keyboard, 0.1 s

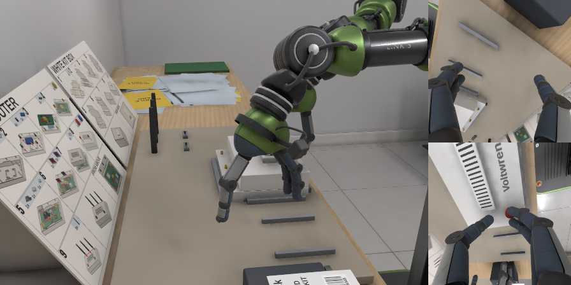R 137 323 754, -11 99 1, 99 11 -8, 25, tips 0 -19 145, 12 23 149, -12 23 149. L 69 327 557, 0 100 0, -86 0 -52, 122, tips 0 70 145, 12 -69 146, -12 -69 146. Base. Camera 435, -1 38 93, 100 1 0

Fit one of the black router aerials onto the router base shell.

R> x4 index 0 -1 0 middle 0 -1 0 L> x1
